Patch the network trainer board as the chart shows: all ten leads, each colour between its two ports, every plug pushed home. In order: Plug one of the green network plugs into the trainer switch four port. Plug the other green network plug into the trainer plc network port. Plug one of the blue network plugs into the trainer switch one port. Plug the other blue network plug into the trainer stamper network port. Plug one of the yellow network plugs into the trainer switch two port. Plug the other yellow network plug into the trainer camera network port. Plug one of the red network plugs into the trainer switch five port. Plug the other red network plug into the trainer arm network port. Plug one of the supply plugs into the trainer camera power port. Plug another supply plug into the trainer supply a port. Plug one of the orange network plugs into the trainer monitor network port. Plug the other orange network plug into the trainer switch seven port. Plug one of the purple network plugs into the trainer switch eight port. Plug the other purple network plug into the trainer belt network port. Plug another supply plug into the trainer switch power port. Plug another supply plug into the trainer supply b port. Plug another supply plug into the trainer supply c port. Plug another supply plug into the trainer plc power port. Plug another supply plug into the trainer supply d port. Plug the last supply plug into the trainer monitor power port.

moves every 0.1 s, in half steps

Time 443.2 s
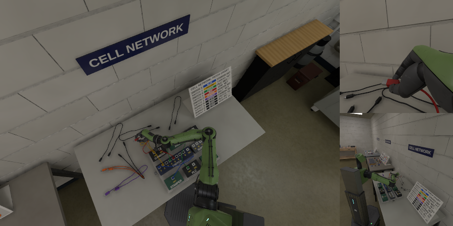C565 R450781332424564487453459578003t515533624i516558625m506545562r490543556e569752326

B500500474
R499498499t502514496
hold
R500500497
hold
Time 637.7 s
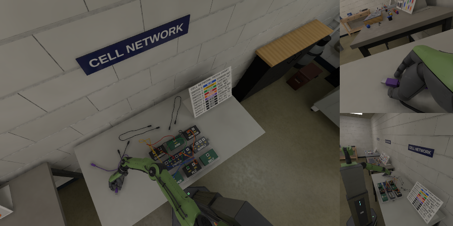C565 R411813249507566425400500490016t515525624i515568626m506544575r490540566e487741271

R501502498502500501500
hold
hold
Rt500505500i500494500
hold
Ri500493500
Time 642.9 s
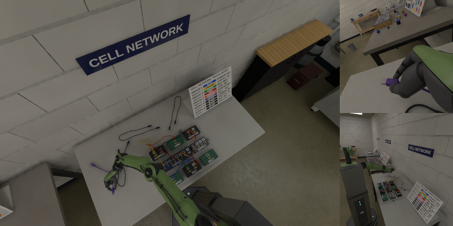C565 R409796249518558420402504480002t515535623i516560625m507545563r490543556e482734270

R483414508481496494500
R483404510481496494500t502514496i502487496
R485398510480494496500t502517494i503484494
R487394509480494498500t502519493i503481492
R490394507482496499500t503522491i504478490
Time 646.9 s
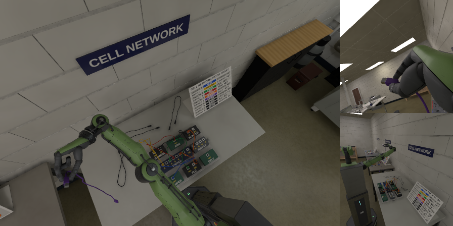C565 R416645259510512401421440485003t516535624i516560625m507545562r490544556e479682266

hold
hold
Rt500512496
hold
hold
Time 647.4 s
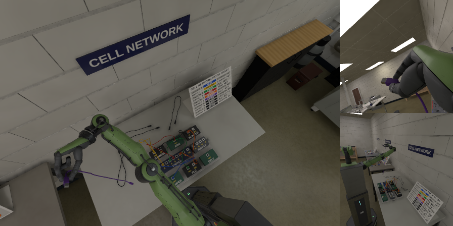C565 R416645259510512401421440485003t516535624i516560625m507545562r490544556e479682266

hold
hold
hold
hold
hold
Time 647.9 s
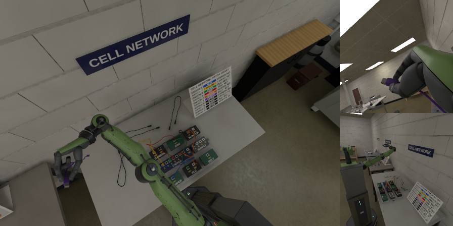C565 R416645259510512401421440485003t515535624i516560625m507545562r490544556e479682266

hold
hold
hold
hold
hold
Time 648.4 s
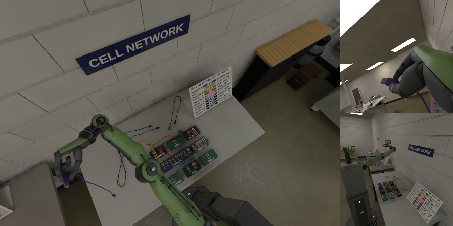C565 R416645259510512401421440485003t515535624i516560625m507545562r490544556e479682266

hold
hold
hold
hold
hold
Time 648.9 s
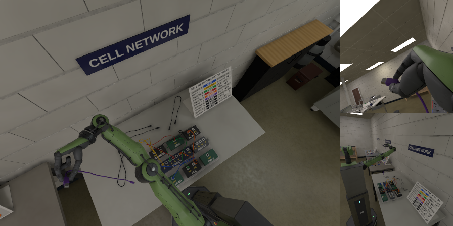C565 R416645259510512401421440485003t515535624i516560625m507545562r490544556e479682266

hold
hold
hold
hold
hold
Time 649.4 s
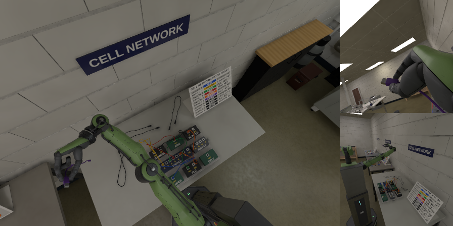C565 R416645259510512401421440485003t515535623i516560625m507545562r490544556e479682266

hold
hold
hold
hold
hold
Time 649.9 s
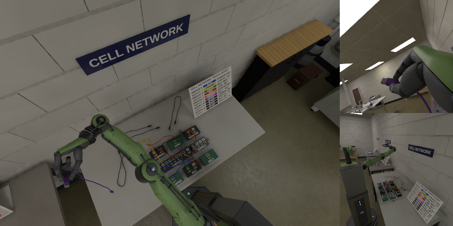C565 R416645259510512401421440485003t515535623i516560625m507545562r490544556e479682266

hold
hold
hold
hold
hold
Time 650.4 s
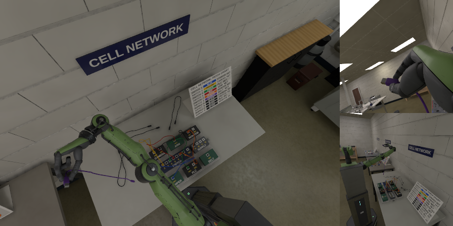C565 R416645259510512401421440485003t515535623i516560625m507545562r490544556e479682266

hold
hold
hold
hold
hold
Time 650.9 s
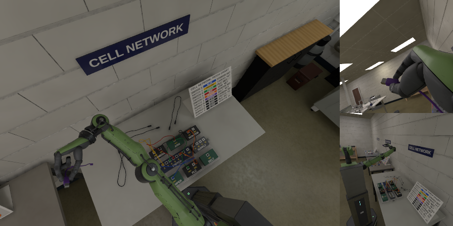C565 R416645259510512401421440485003t515535623i516560625m507545562r490544556e479682266

hold
hold
hold
hold
hold
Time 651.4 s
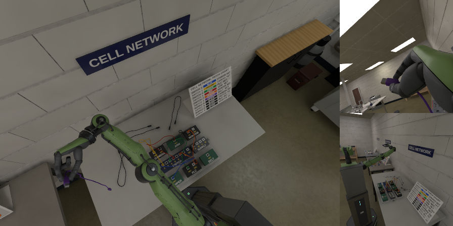C565 R416645259510512401421440485003t515535623i516560625m507545562r490544556e479682266

hold
hold
hold
hold
hold
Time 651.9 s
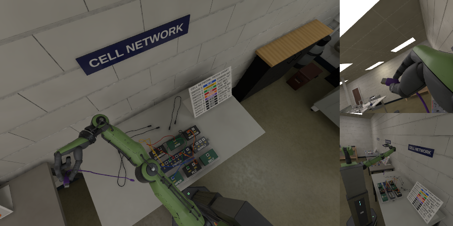C565 R416645259510512401421440485003t515535623i516560625m507545562r490544556e479682266

hold
hold
hold
hold
hold
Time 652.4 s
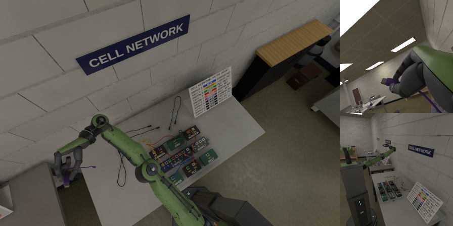C565 R416645259510512401421440485003t515535623i516560625m507545562r490544556e479682266

hold
hold
hold
hold
hold
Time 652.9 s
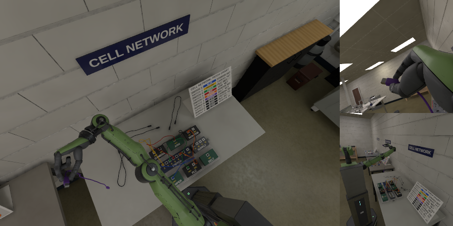C565 R416645259510512401421440485003t515535623i516560625m507545562r490544556e479682266

hold
hold
hold
hold
hold
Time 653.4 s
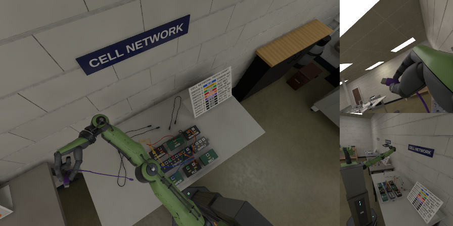C565 R416645259510512401421440485003t515535623i516560625m507545562r490544556e479682266

hold
hold
hold
hold
hold
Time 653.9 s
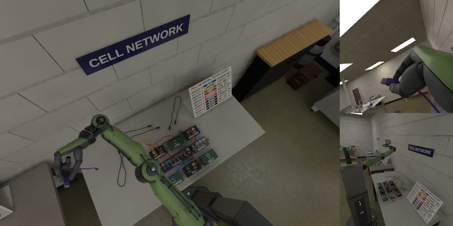C565 R416645259510512401421440485003t515535623i516560625m507545562r490544556e479682266

hold
hold
hold
hold
hold
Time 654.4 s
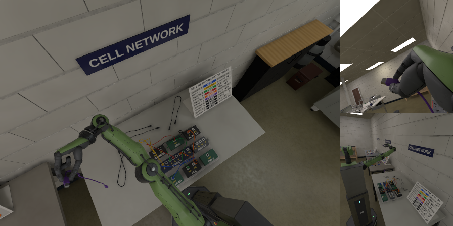C565 R416645259510512401421440485003t515535623i516560625m507545562r490544556e479682266

hold
hold
hold
hold
hold
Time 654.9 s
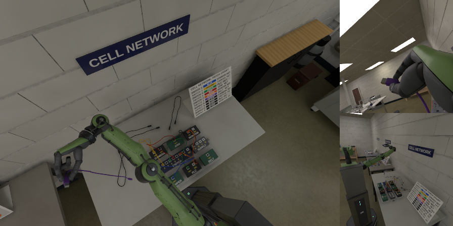C565 R416645259510512401421440485003t515535623i516560625m507545562r490544556e479682266

hold
hold
hold
hold
hold
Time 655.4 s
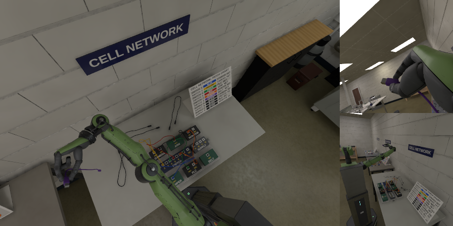C565 R416645259510512401421440485003t515535623i516560625m507545562r490544556e479682266

hold
hold
hold
hold
hold
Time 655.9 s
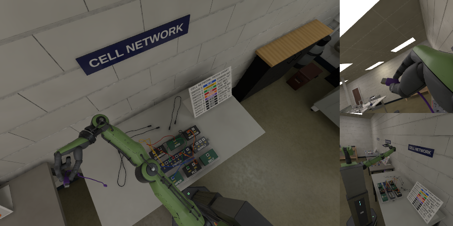C565 R416645259510512401421440485003t515535623i516560625m507545562r490544556e479682266

hold
hold
hold
hold
hold
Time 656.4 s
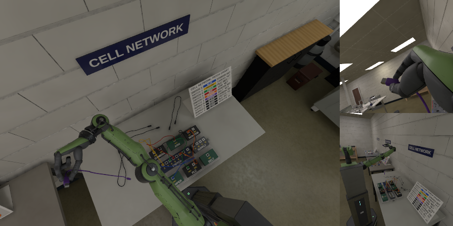C565 R416645259510512401421440485003t515535623i516560625m507545562r490544556e479682266

hold
hold
hold
R501496498
R501486498e500488500
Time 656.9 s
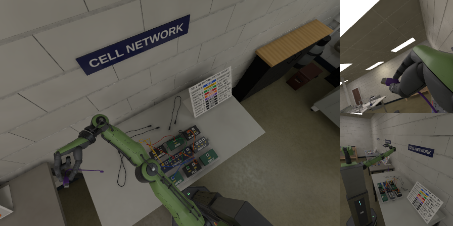C565 R416644259510512401421440485003t515535623i516560625m507545562r490544556e479682266

R501472498e500472500
R501460498e500460500
R502450501e502454501
R500444500e502452501
R500450500e502454501
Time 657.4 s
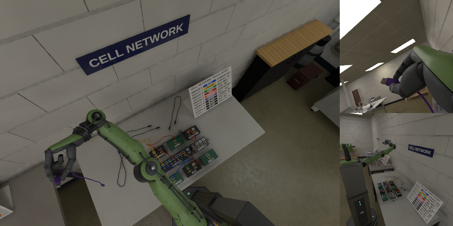C565 R416632258509512401421440486003t515535623i516560625m507545562r490544556e479672266

R500454500e500456500
R499456502e500456500
R500456500e500456500
R500454500e500456500
R500454500e500456500
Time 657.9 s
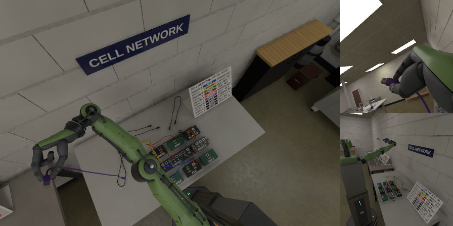C565 R416620259509512401421440486003t515535623i516560625m507545562r490544556e479659266

R500456500e500458500
R500466500e498460499
R498480499e498474499
hold
hold
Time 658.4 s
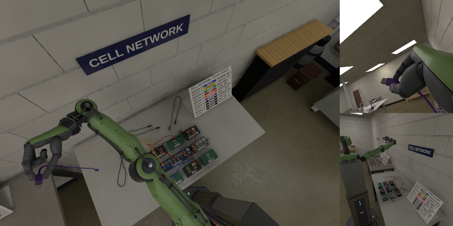C565 R416614259510512401421440485003t515535623i516560625m507545562r490544556e479651266

R502498499
hold
hold
hold
B496500495
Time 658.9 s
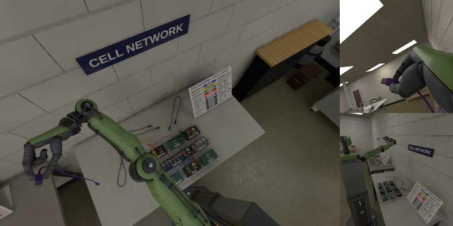C565 R416613259510512401421440485003t515535623i516560625m507545562r490544556e479651266

B486500483
B474501467
R515496514 B462502452
R520496519i502487495 B453502441
R516496513t500511497i502487496 B447503435
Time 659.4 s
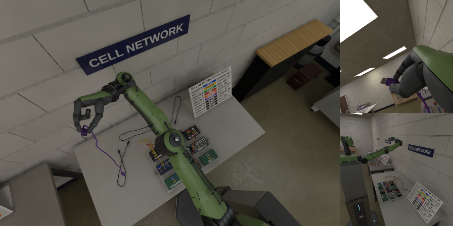C565 R443614296494512401420440498003t515535624i516560625m507545562r490544556e502651289

B444504430
Ri502488496 B444504430
B447503436
Rt501513496 B453503444
B461502452
